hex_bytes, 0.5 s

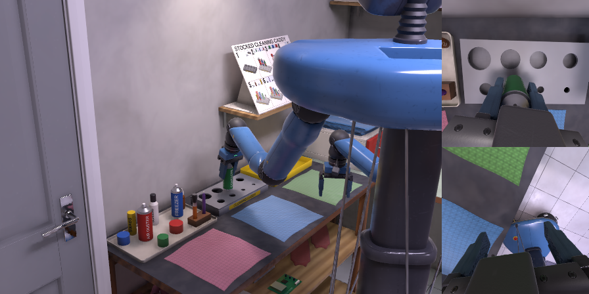R 447 846 1693, 0 100 0, 99 0 -11, 94. L 28 814 1803, -16 97 19, 78 0 63, 40. Base. Camera 938, 0 36 93, 100 0 0

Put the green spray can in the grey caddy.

800800800800800800000AA8A699157D67FD8A4AB9800800800
